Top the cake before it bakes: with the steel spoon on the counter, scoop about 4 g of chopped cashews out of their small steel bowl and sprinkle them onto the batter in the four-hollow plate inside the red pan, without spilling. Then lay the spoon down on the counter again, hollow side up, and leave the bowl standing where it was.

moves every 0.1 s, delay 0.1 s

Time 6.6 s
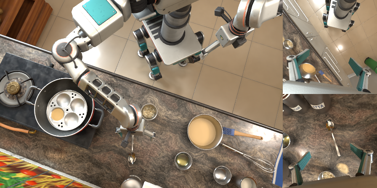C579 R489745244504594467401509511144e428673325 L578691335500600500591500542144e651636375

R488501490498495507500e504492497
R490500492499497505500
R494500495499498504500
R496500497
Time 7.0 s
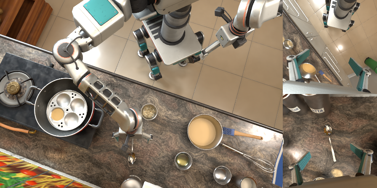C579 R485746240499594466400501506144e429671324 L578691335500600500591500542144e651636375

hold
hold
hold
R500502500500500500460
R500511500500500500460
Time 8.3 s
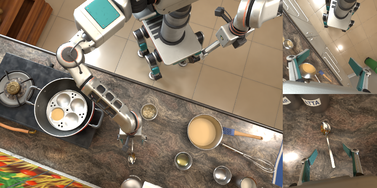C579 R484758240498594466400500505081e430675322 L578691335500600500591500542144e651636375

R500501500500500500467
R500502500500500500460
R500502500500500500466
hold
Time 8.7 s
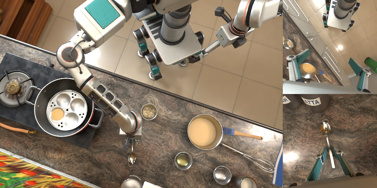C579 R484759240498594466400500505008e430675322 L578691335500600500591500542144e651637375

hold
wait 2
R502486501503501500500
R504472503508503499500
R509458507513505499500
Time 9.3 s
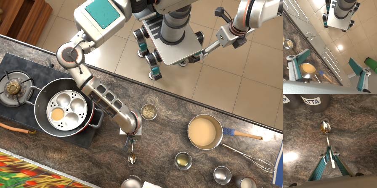C579 R484757240498595468400500506008e431674322 L578691335500600500591500542144e651637375

R513452514519506499500e520475487
R516452520522507498500e525473484
R519454525524508498500
R520457529524508497500
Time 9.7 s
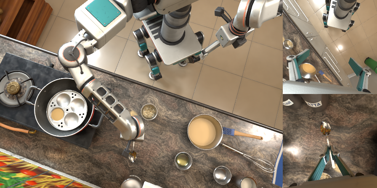C579 R488742244499599487401501513008e437666317 L578691335500600500591500542144e651637375

R522460532524508497500
R522464533524508496500
R522468534524508495500
R521472532524508495500
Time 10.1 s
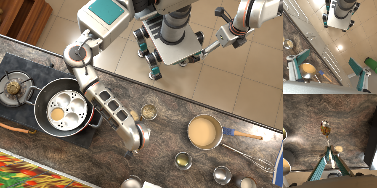C579 R495729254504599514402501522008e445660314 L578691335500600500591500542144e651637375

R519476531524508494500
R518480528524508494500
R516484526524508493500
R515489525523507493500
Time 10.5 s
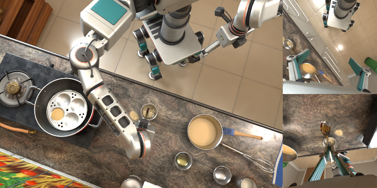C579 R502721264513591539405500531008e450659311 L578691335500600500591500542144e651637375

R514492525523507492500
R513497525522508492500
R512500524522508491500
R510505525522508490500
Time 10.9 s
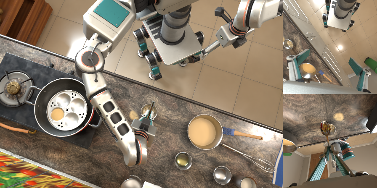C579 R507719272525577559408500539008e452663309 L578691335500600500591500542144e651637375

R509508524521508490500
R507510521518507491500
R506508517514505493500
R503506511509503496500
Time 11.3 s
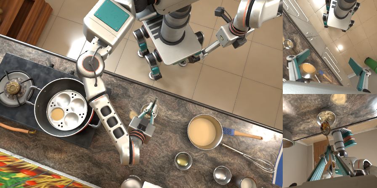C579 R510721280539558572412500547008e450670309 L578691335500600500591500542144e651637375

hold
R501502502502501499500
hold
hold
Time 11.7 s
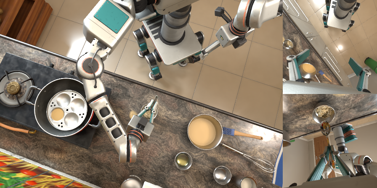C579 R510722282542553574413500549008e449671309 L578691335500600500591500542144e651637375

hold
hold
R499513504
R499525508
R499531508
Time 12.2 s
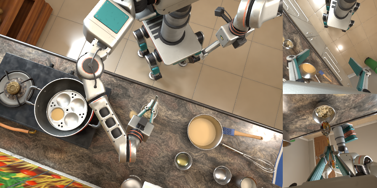C579 R510724283542553574413500549008e449673309 L578691335500600500591500542144e651637375

R499527504
R500518501
R500509501499500501500
R501505503493500504500
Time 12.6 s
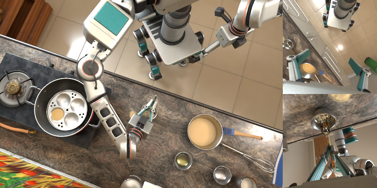C579 R510733284542553574413500549008e448676309 L578691335500600500591500542144e651637375

R502504506487500507500
R504506508481500510500e477484514
R505507508479500511500e477484515
R505509508479500511500e479488514
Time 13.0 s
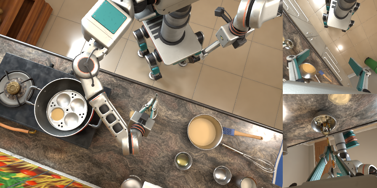C579 R511734286536566566413500549008e442672313 L578691335500600500591500542144e651636375

R504510506479500511500
R503512505479500511500
R503513504479500511500
R503514506479500511500
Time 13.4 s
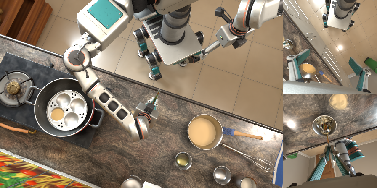C579 R512738288526584548413500549008e437670317 L578691335500600500591500542144e651637375

R504515507479500511500
R504515508479500511500
R505515509479500511500
R505514508479500510500
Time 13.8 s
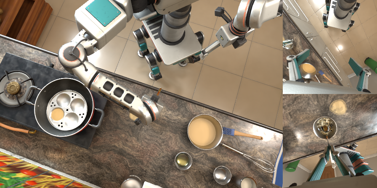C579 R514743291514596526413499549008e434669319 L578691335500600500591500542144e651637375

R504514507479500510500
R503511506479500510500
R503510505479500511500
R503508505479500511500
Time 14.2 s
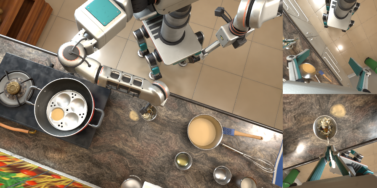C579 R515748293501600502413500549008e436668318 L578691335500600500591500542144e651637375

R504508506479500511500e524489486
R505507508479500511500
R505505509479500511500
R504503507479500511500
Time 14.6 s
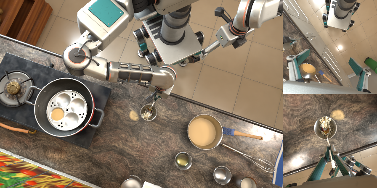C579 R516750295488597478413500549008e444664313 L578691335500600500591500542144e651637375

R503501505480500511500
R502498504484500509500
R503494504489500506500
R502490504500500500500
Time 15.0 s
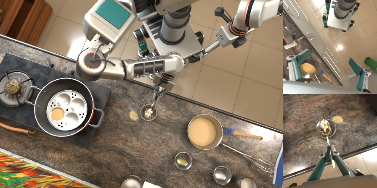C579 R517751297477588458413500549008e457660307 L578691335500600500591500542144e651637375

R502487504510500495500
R501485503518500491500
R501486501521500489500
R501487500519500489500
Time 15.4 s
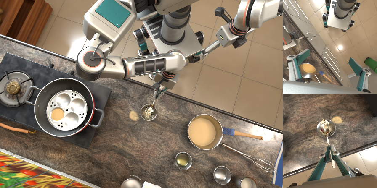C579 R518746298482593468413500549008e448661312 L578691335500600500591500542144e652637375

R500489499516500490500
R500493499511500494500
R500496499506500497500
hold
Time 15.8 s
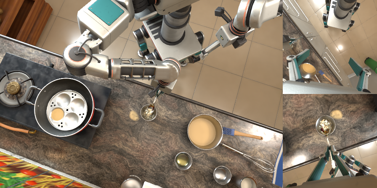C579 R518743298492598484413500549008e441663315 L578691335500600500591500542144e651637375

hold
hold
R499500500
hold
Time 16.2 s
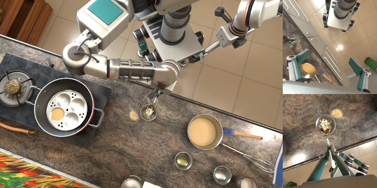C579 R518743298492599485413500549008e441663316 L578691335500600500591500542144e651637375

R499498500499501500500
R495485497497505501500
R490470493496509503500e498483505
R485456488494514504500e497475508
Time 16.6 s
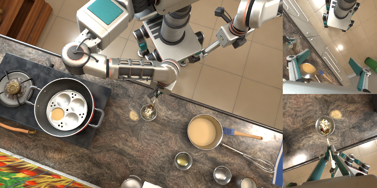C579 R516739297490598483415501553008e440662316 L578691335500600500591500542144e651637375

R481450486494517505500
R478448484494518506500
R476446483494519506500
R473447482495521506500
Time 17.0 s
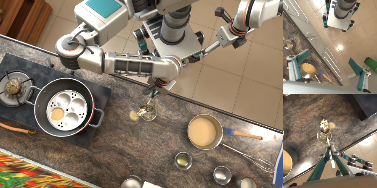C579 R510722292481596480427500568008e439653320 L578691335500600500591500542144e651637375

R471448481495522506500
R467452479496524506500
R465457478497524506500
R461465477498525505500
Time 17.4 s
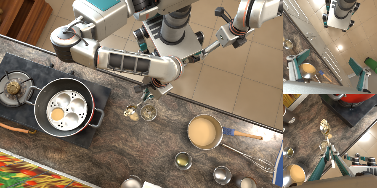C579 R499706285471594482447500585008e438646323 L578691335500600500591500542144e651637375

R459472477498525504500
R457483477499526503500
R455491477499526502500
R453497479500526501500
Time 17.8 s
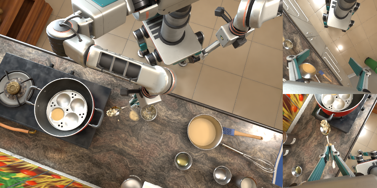C579 R485699278464593490474500596008e436644327 L578691335500600500591500542144e651637375

R451499480500525500500
R448500482500525499500
R446501484500525498500
R443501484499525497500
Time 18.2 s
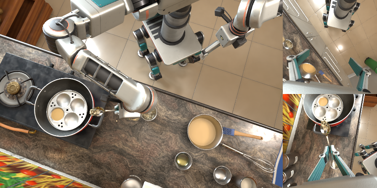C579 R469699272465594501502499600008e431646330 L578691335500600500591500542144e651637375

R441501483499525495500
R439500481498524493500
R438500479497521490500
R442499480495518486500e479525513
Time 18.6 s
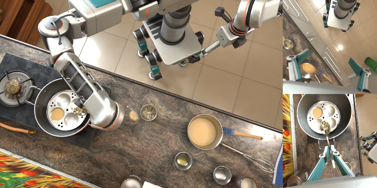C579 R449699267474596508530500595008e425651334 L578691335500600500591500542144e652637375

R447498483493514483500e479529511
R453497486492512481500e479533514
R457497489491510480500e481533513
R460498491490511480500
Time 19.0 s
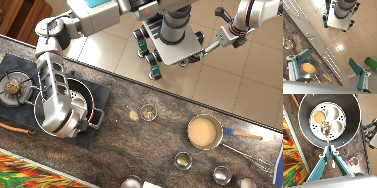C579 R432698262497600503544499590008e418661338 L578691335500600500591500542144e652637375

R461499493489511481500
R463499496488511481500
R467499498488510481500
R473497502487508481500
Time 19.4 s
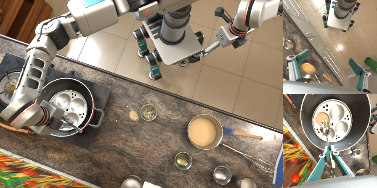C579 R420697260519598488554499584008e413671344 L578691335500600500591500542144e651637375

R480495505487505480500
R485493508486502480500e487529522 Le499500500
R487492508486500479500e489526522
R486491509486500480500e490523522
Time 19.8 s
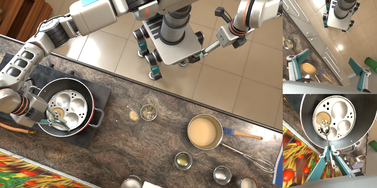C579 R414696262540588472558500582008e409680351 L578691335500600500591500542144e651637375

R485489510486500479500e492522521
R484489511485500479500
R483491512486500479500
R482492512486500479500
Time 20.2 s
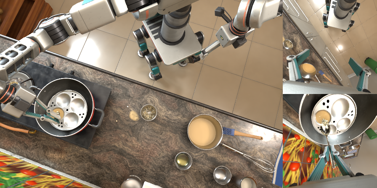C579 R409692266559570459558500582008e406688357 L578691335500600500591500542144e651637375

R482493512486500479500
R482494512485500479500e497519516
R481495513485500479500e497516516
R480494514486500479500e498513514
